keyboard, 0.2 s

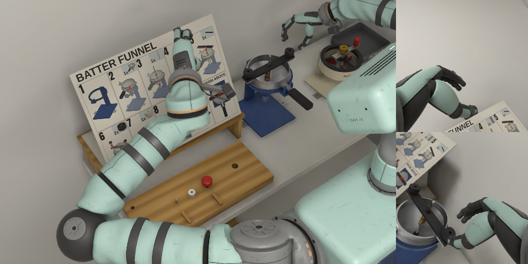R 261 973 1194, -28 96 -8, -81 -19 56, 38, tips 13 14 105, 20 64 106, 5 64 105. L -21 729 873, 17 55 81, 36 73 -58, 44, tips 12 -11 104, 18 -67 105, 4 -67 105. Base. Camera 1230, -1 75 66, 100 1 0

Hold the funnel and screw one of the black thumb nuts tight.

R> a1 f1 s1 i2 q7 l2 L> d30 f19 w22 k2 e3 j7
